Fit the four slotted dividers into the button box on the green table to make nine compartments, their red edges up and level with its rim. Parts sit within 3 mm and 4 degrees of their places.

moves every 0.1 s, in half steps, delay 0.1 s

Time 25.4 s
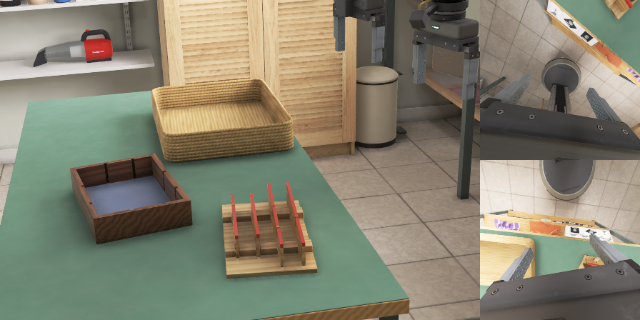C522 R560609652500600500550500414110e531527706 L590610592500600500449500586110e621527540

hold
B503500505
B510500518
B519501536
R497502492 L497502493 B527501551
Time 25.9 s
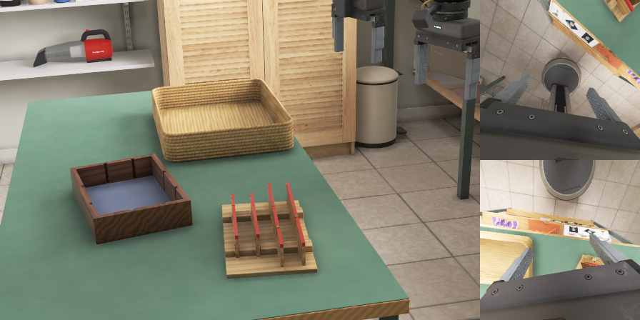C522 R559609648500600499553500415110e529527703 L590610589500600500447500585110e622527538

L497504490 B533502561
B536502566
L502500498 B536502567
B533502561
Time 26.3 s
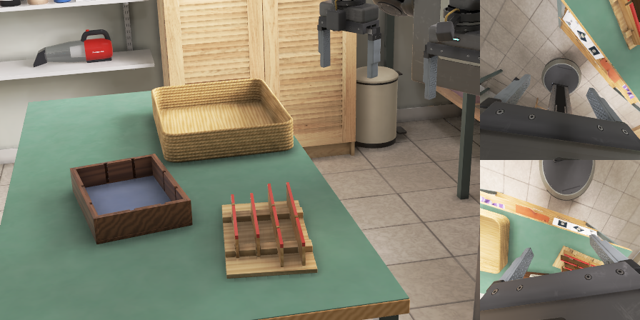C522 R551609621500600500568500426110e513527673 L592611569500600500432500573110e633527527

B527502551
B519501537
B510501518
hold
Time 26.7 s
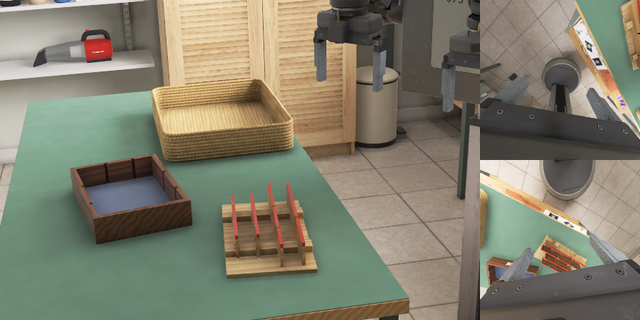C522 R549609601500600500577500436110e504527644 L597611555500600500423500564110e645527518

R501498510 L499496510
hold
hold
hold
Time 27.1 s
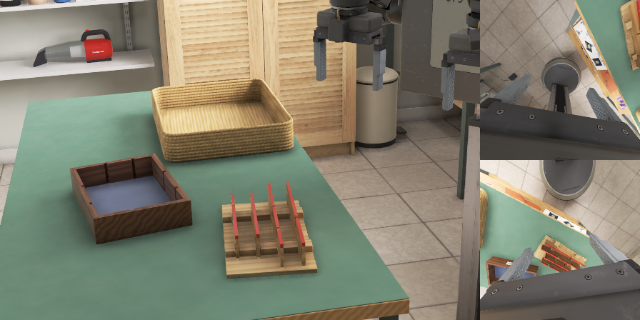C522 R549609602500600500577500436110e503527643 L597610556500600500423500564110e645527518

hold
hold
hold
L500500500
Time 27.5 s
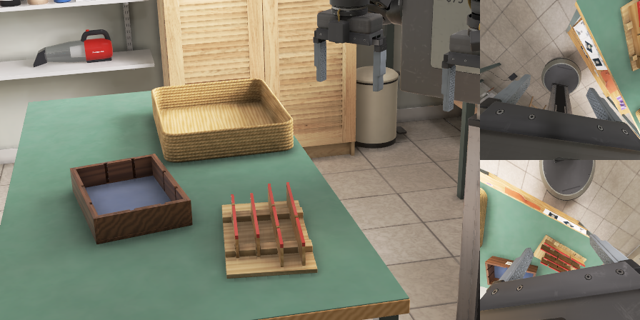C522 R549609602500600500577500436110e503527643 L597610556500600500423500564110e645527518

hold
R497502495500506500460 L500500498
R488506488500522500460e507488505
R477512478500544500460e506492501
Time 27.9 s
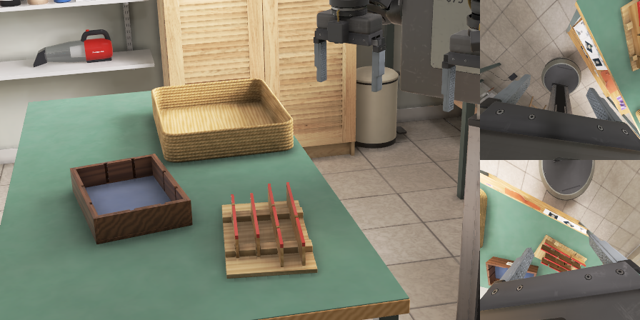C522 R549609601500600500575500434101e503527643 L597610555500600500423500564110e645527518

R463518464500570500460e499506492
R454524455500588500460e490522482
R449528448500594500460e498512484
R449528448500594500500e502508484
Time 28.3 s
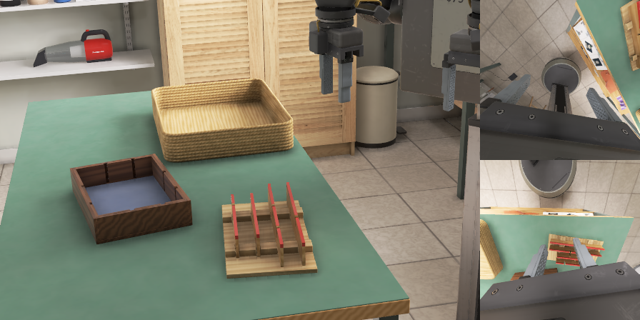C522 R541613594500600500533500406043e503528641 L597610556500600500423500564110e645527518

R449526450498596502500e497516481
R448526452498598502500e491528477
R449530450500596500500e490532472
R449532450500596500500
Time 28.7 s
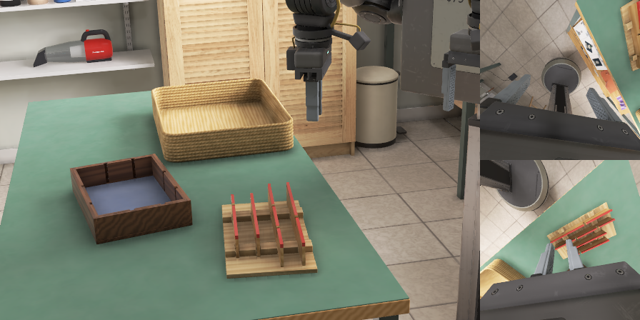C522 R530619584500600500467500406025e502531637 L597610556500600500423500564110e645527518

R449536448500596502500
R451542450500596502500e501530468
R451552450498594502500e503532466
R450562452498590502500e499542465
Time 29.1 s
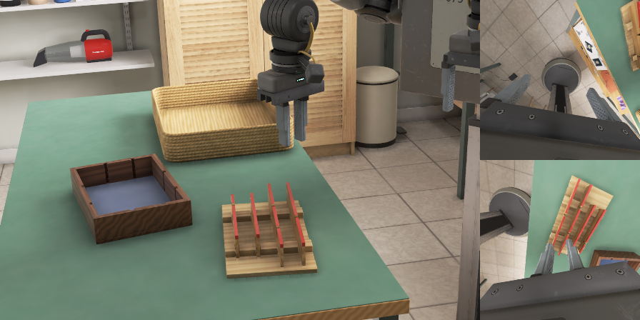C522 R520627574500600501415501447025e501538630 L597610555500600500423500564110e645527518

R459572462498576500500
R470576471500556500500
R484566484500532502500
R495548493500514502500
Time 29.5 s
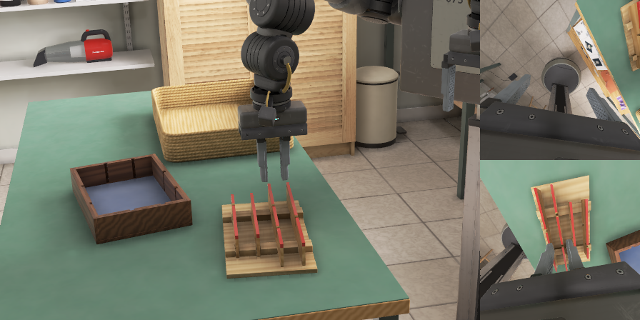C522 R512641567500600501400500492025e500548624 L597610555500600500423500564110e645527518

R500526498
R500512500498500500500 L502500502
hold
hold
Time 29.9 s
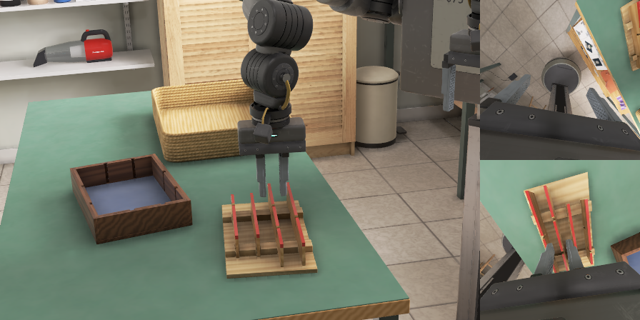C522 R512646566500600500400500496025e500553622 L597610556500600500423500564110e645527518

hold
hold
hold
R506522499
R508546499
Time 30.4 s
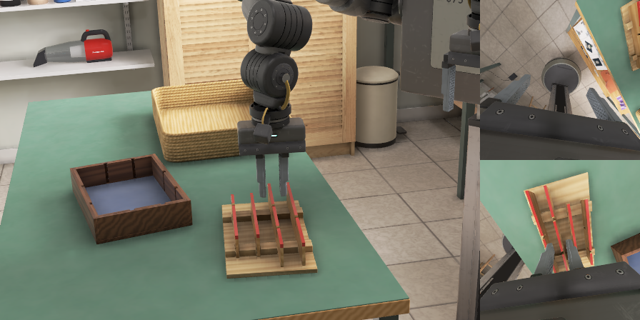C522 R512646566500600500400500495025e499553622 L597610556500600500423500564110e645527518

R506560501
R502558500
R500546500
R500530500
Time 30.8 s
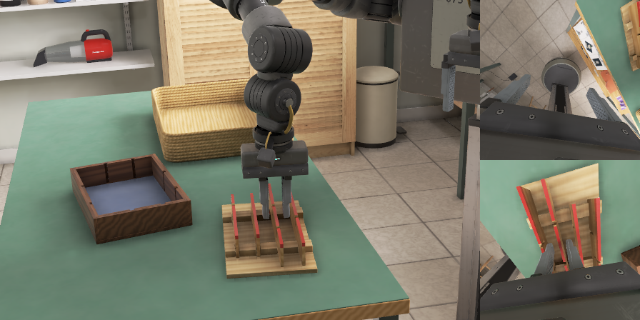C522 R513658566500600500400500495025e499560620 L597610556500600500423500564110e645527518

R500512500
hold
hold
R500500500500500500476
hold
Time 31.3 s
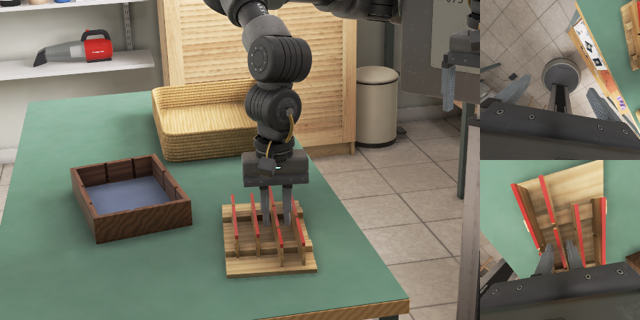C522 R513660566500600500400500495025e498563619 L597610556500600500423500564110e645527518

hold
hold
hold
hold
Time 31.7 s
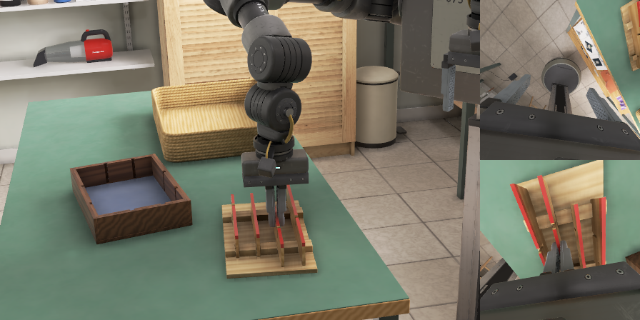C522 R513661566500600500400500495004e498563619 L597610556500600500423500564110e645527518

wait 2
R500478500
R500454500
R493424503
R480406511500498500500
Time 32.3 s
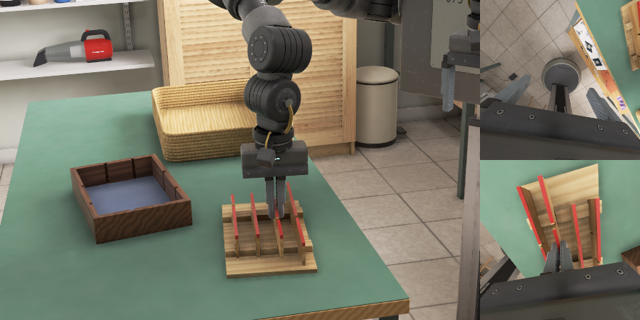C522 R512655566500600500400500495004e498560620 L597610556500600500423500564110e645527518

R445416529500492500500e489442549
R411440546498488500500e476456567
R387470556498486500500e469476574
R380486560498486500500
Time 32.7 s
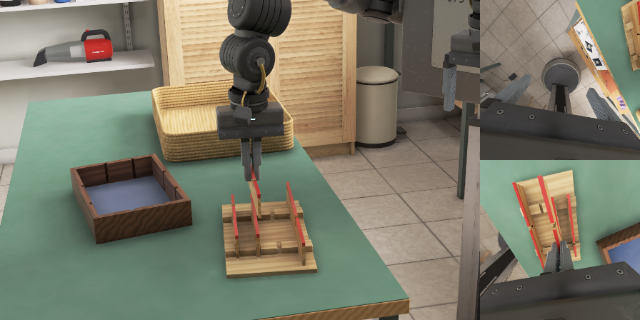C522 R500640573500600499401500489004e496550629 L597610556500600500423500564110e645527518

R380494560498486500500
R384494560498486500500
R382494560498486502500e476514551
R380494562498486502500e480516542
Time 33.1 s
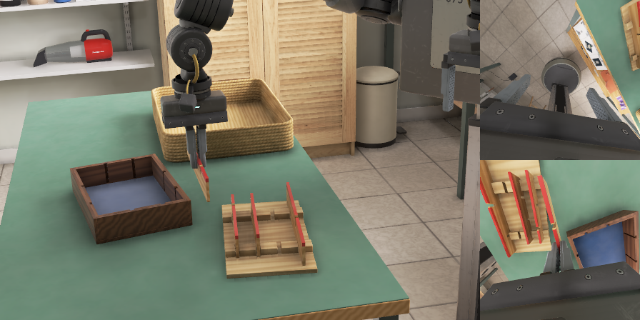C522 R476638585501600497402501479004e490549643 L597610556500600500423500564110e645527518

R382498562498486500500
R385498558498486500500
R393504553498486500500e492526503
R406510547498488502500e491534493
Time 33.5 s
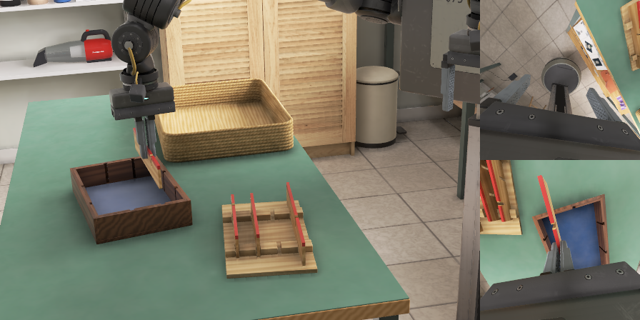C522 R452638598502600495405501470004e487552650 L597610556500600500423500564110e645527518

R441526532
R472536514
R493530503e493530495
R500516498
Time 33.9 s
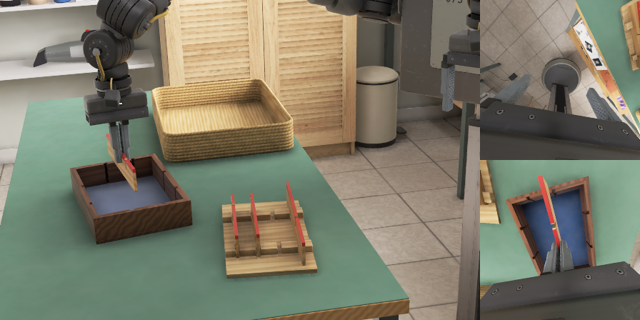C522 R441643603502600495406500466004e486559649 L597610556500600500423500564110e645527518

R502504498500498500500
hold
R502500500500500500500
hold
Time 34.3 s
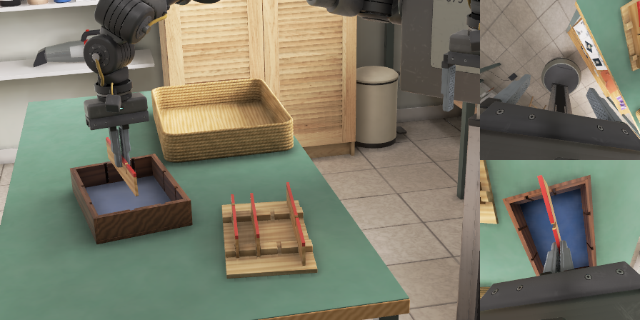C522 R441644603502600495406500465004e485561648 L597610556500600500423500564110e645527518

hold
R496500499
R492504501
R488506500
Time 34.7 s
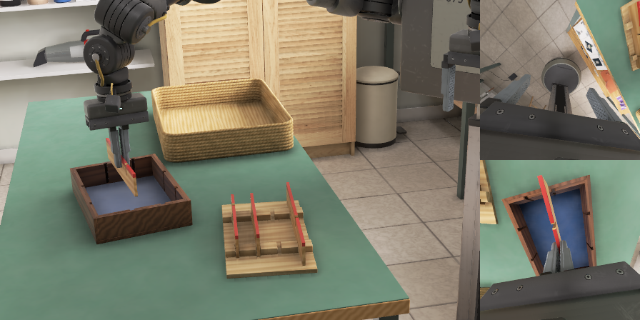C522 R441644603502600495406500465004e485561648 L597610556500600500423500564110e645527518

R490508501
R494508501
R498510502
R500512500
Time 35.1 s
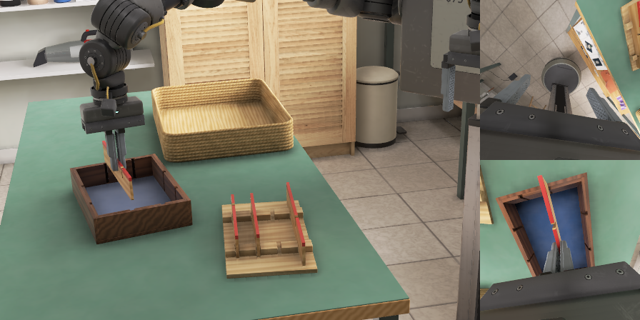C522 R439646603502600495406500465004e485563646 L597610556500600500423500564110e645527518

R500514500
R499512504
R499510506
R500512502504500501500
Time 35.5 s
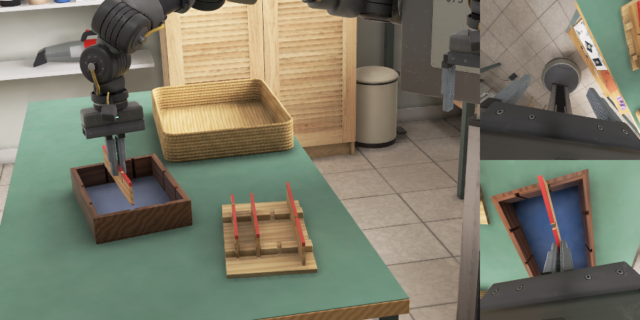C522 R439649604502600495406500465004e485565646 L597610556500600500423500564110e645527518

R500518500508500501500
R500526498508500503500
R502530498506500503500
R502534498
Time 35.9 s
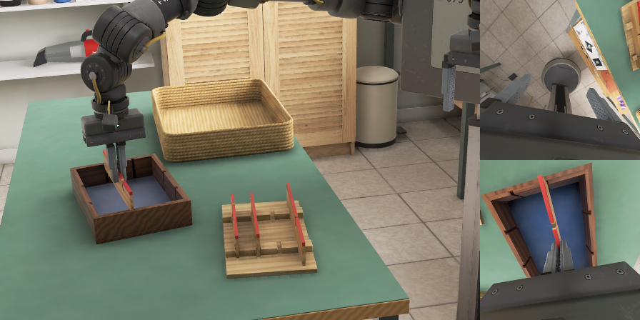C522 R439653603500600499406500465004e485567644 L597610556500600500423500564110e645527518

R502532500e499530492
R502528500
R502520500
R502514500
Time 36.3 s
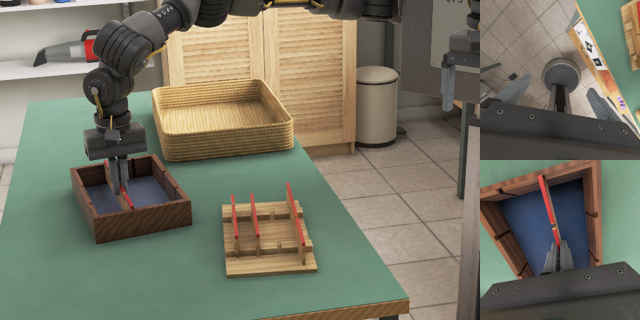C522 R439659603500600500406500465004e485572642 L597610556500600500423500564110e645527518

R502510500
hold
hold
hold
R502504500500500498520
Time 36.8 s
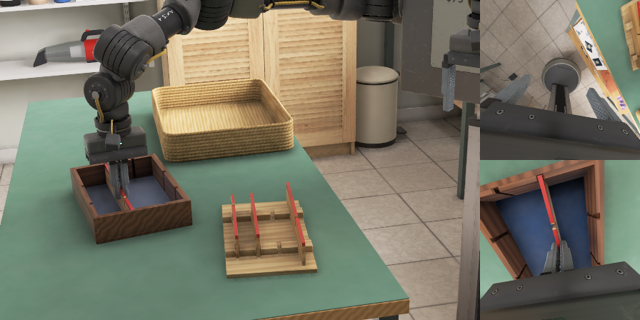C522 R439661603500600500406500465004e485573642 L597610556500600500423500564110e645527518

hold
hold
hold
R500494502
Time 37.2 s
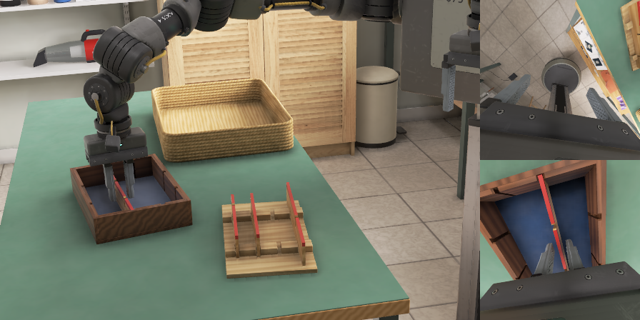C522 R439661603501600500406500465024e485574641 L597610556500600500423500564110e645527518

R500468502
R505440497
R529416482500504502500
R559414466500508500500
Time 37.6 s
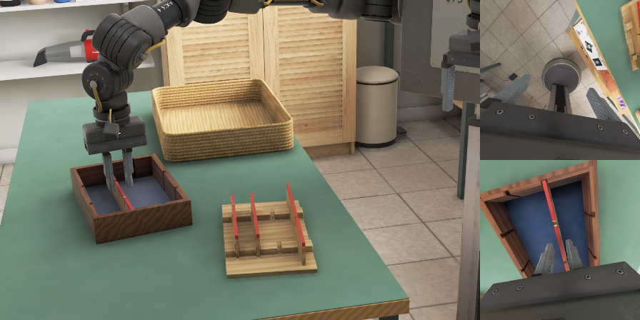C522 R440654603500600500406500466024e485570642 L597610556500600500423500564110e645527518

R588432450500514500500
R606460436502516500500e511462495
R615486432502518500500e513474482
R617496428500518498500e519474468
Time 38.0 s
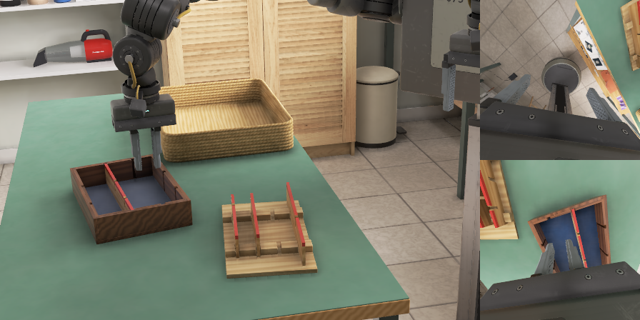C522 R458642592499600500403499475024e486560645 L597610556500600500423500564110e645527518

R617500430498520498500e520480460
R617502432500518498500e523488453
R608502437500516500500e524496449
R593506445500514500500e527492449
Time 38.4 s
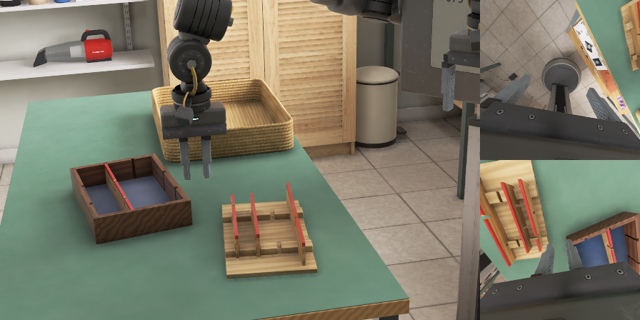C522 R481642578500600500401500487024e490556637 L597610556500600500423500564110e645527518

R573514458500512498500e524492459
R551518471500508498500
R524514485
R507510495
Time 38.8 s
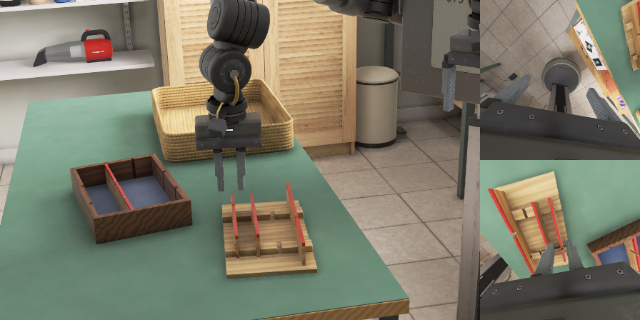C522 R494645570500600501400500495024e495555628 L597610556500600500423500564110e645527518

hold
hold
hold
hold
R500518502498502500500
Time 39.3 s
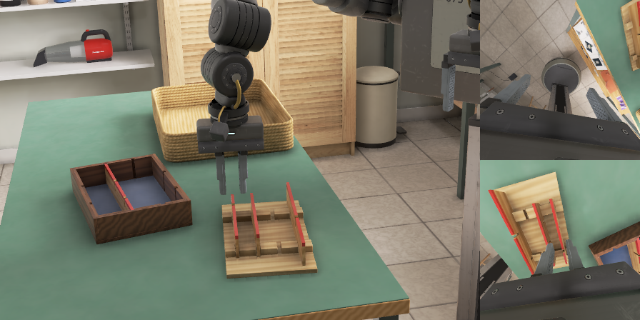C522 R494645569500600500400500495024e495556627 L597610556500600500423500564110e645527518

R500536502
R499548504
R500548500
R500546500
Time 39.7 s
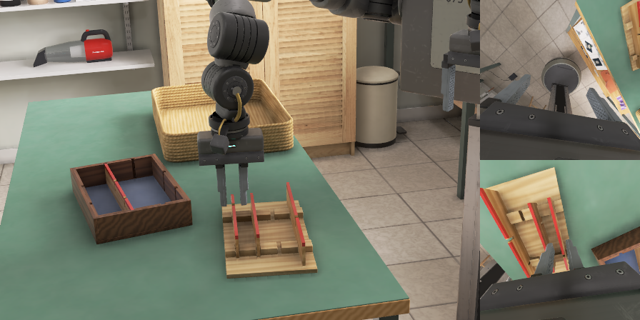C522 R494653570500600500400500496024e494559627 L597610556500600500423500564110e645527518

R502542500
R500530500
R500518500
R500508500
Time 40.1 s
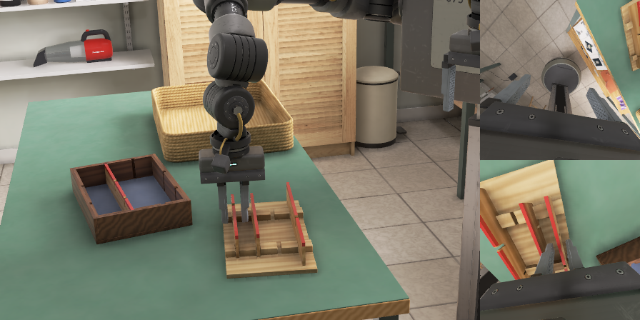C522 R494660570500600500400500496024e493565626 L597610556500600500423500564110e645527518

hold
hold
R500500500500500500476
hold
hold
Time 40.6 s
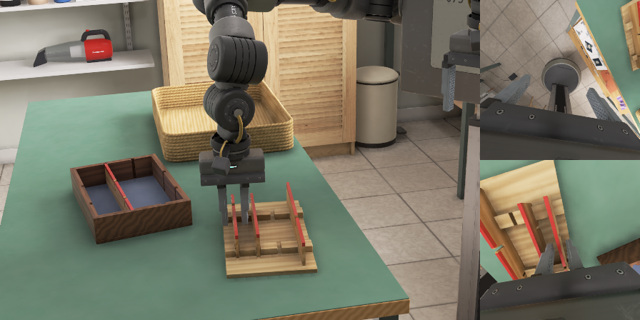C522 R494661570500600499400500496019e493566626 L597610556500600500423500564110e645527518

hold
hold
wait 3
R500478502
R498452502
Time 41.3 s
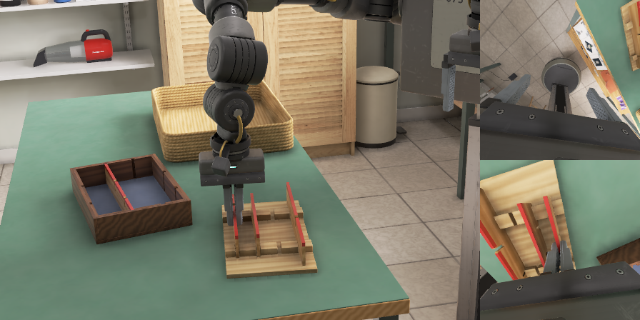C522 R494661570500600499400500495004e493566626 L597610556500600500423500564110e645527518

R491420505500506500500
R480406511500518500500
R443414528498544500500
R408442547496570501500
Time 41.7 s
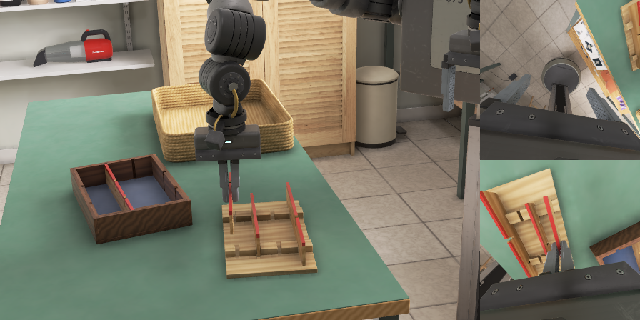C522 R492647571500600499400500501005e493558629 L597610556500600500423500564110e645527518

R384470560496588501500
R378488563496592501500e476506555
R378496561495592503500e484500544
R385498558497588506500e489500533
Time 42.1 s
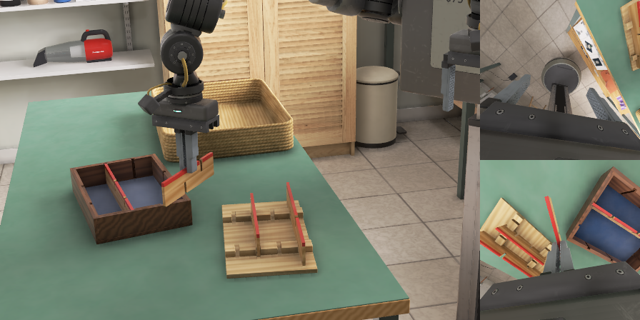C522 R471639582499600497416501554004e488556641 L597610556500600500423500564110e645527518

R400502552497578506500
R415512544499564506500
R445528529499540504500
R474538512499520504500
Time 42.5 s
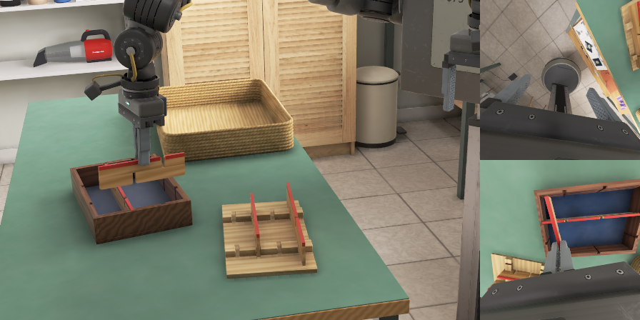C522 R451640593494600497457500590004e486558646 L597610556500600500423500564110e645527518

R493532503
R502514498
R502502498
hold
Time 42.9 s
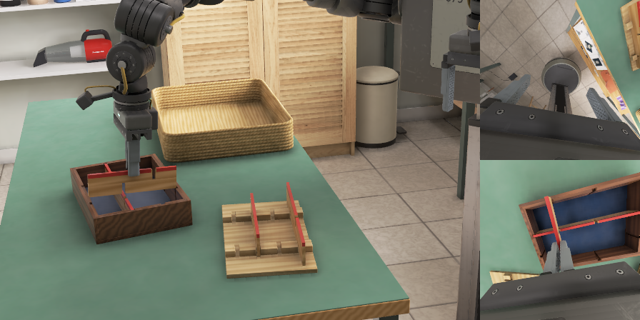C522 R447646595492600497465500594004e485562647 L597610556500600500423500564110e645527518

R500500500
hold
hold
R500486500
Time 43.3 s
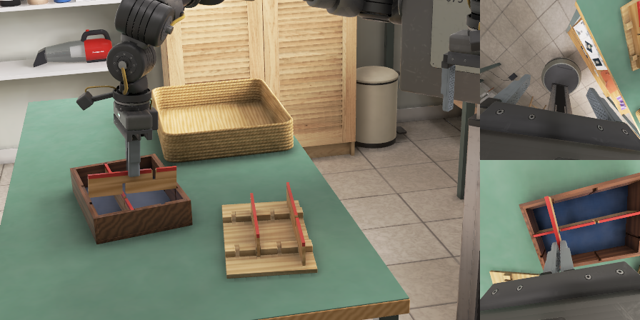C522 R447646595492600497465500594004e485562647 L597610556500600500423500564110e645527518

R500476500
R500480500
R502496500
R500504500
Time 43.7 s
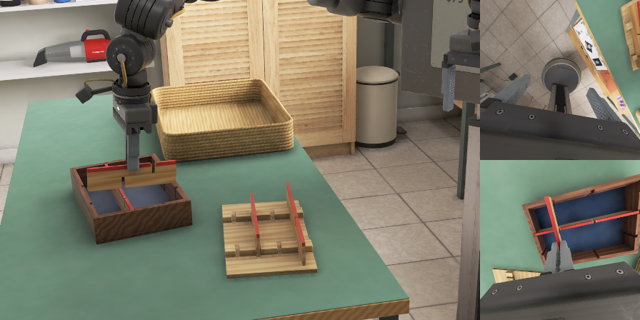C522 R447642595492600497465500594004e486560647 L597610556500600500423500564110e645527518

R500506500
hold
hold
hold
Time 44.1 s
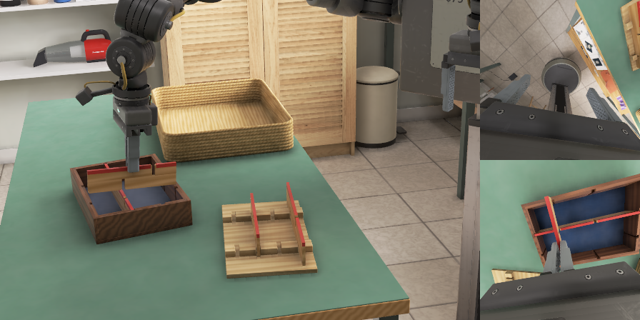C522 R447643595492600497465500594004e486561647 L597610556500600500423500564110e645527518

R500506500
R500514500500500498500
R500518500
R500516500
R502510500
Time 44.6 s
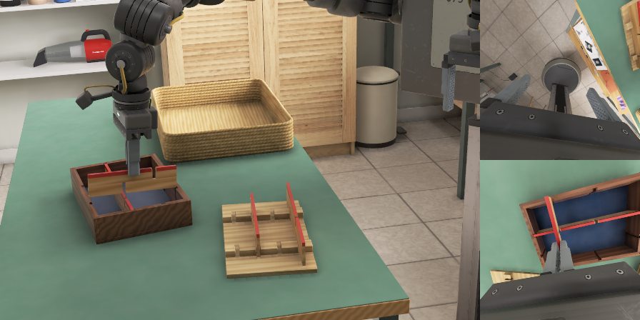C522 R447646595493600497465500594004e485562646 L597610556500600500423500564110e645527518

R506508503
R504512503503500494500
R500518500503500490500
R498526498506500489500
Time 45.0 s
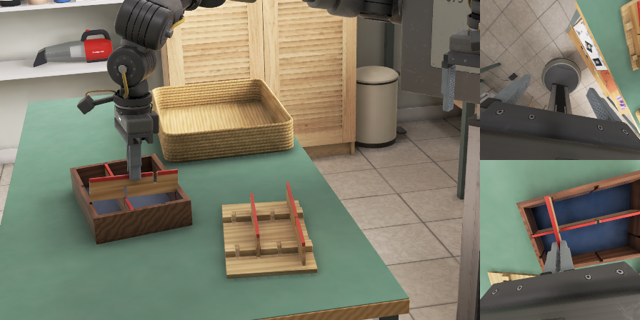C522 R447648595494600497465500594004e485564646 L597610556500600500423500564110e645527518

R498528498503500492500
R498532500503500496500
R498530500
R500528500
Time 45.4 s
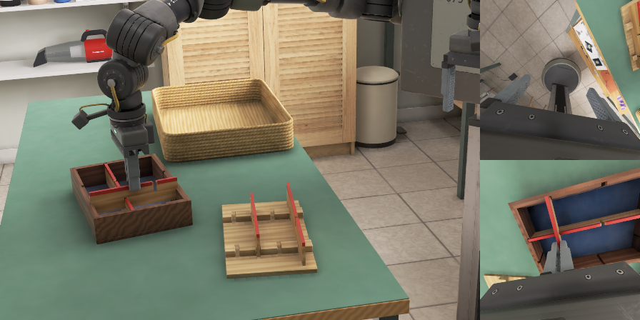C522 R447653595500600500465500594004e486568640 L597610556500600500423500564110e645527518

R500522500
R500516500
R500510500
R500506500
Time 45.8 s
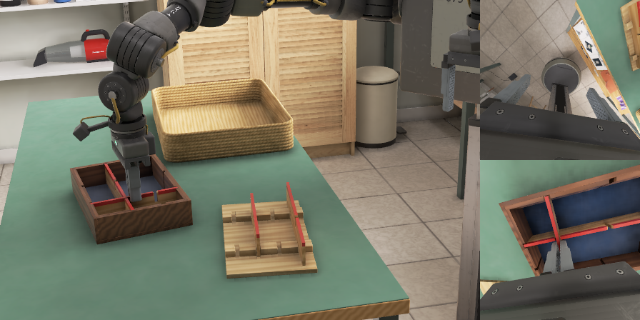C522 R447658595500600500465500594004e486571639 L597610556500600500423500564110e645527518

hold
hold
R498506500500500500520
hold
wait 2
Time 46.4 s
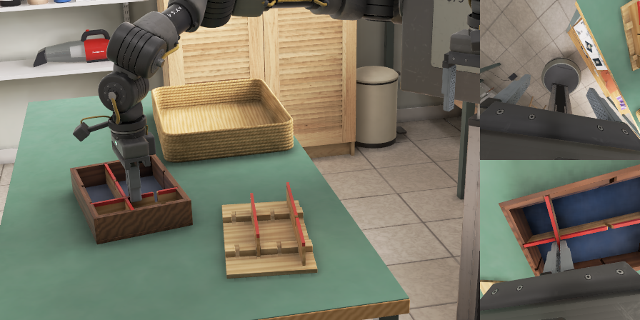C522 R447658595500600500465500594004e486572639 L597610556500600500423500564110e645527518

hold
hold
hold
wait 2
R502498500
